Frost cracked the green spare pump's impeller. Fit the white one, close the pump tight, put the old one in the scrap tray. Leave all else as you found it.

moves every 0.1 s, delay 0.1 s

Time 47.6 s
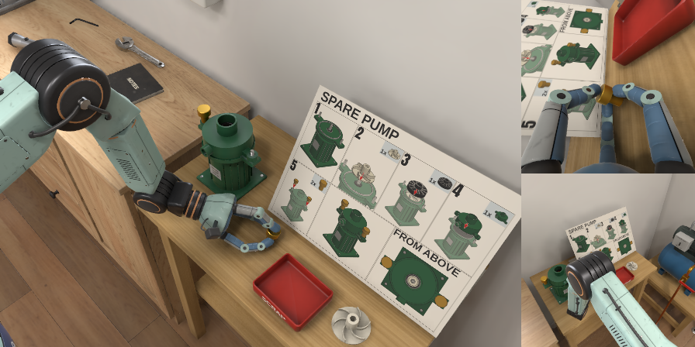C549 R504706388593531479470595507021t500479646i516507645m484507645e430604381

Rt500493500i507505501
Rt500497500i505504501
Rm497503501
Ri502502501
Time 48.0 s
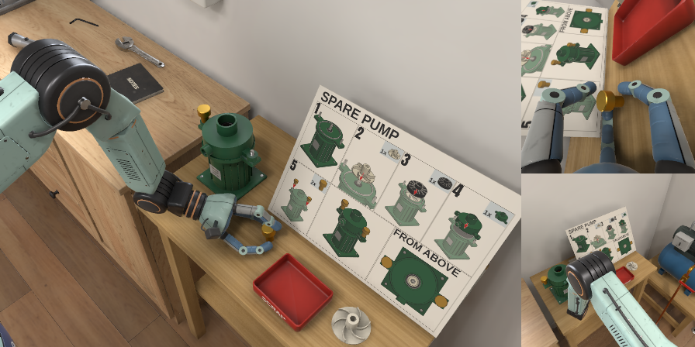C549 R504706387593531479470595507037t500472646i523512646m477512646e430604380

Ri502503501m498503501
Rm497504501
hold
hold
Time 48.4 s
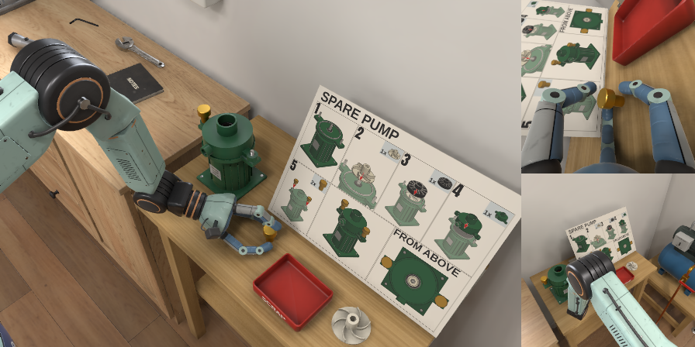C549 R504706387593531479470595507038t500472646i524513646m477512646e430604380

Ri501503500m498504501
hold
R499501501m498504501
R496500501m498504501
R490499502i501503501
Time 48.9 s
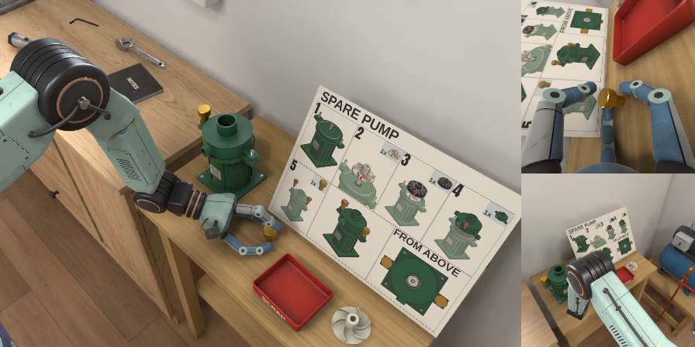C549 R504706388593531479470595507039t500472646i524513646m476513647e430604380

R484498503i501503501m499504500
R483494504500500502500
R486487504501500504500i500499500
R491480502503501507500m501498499
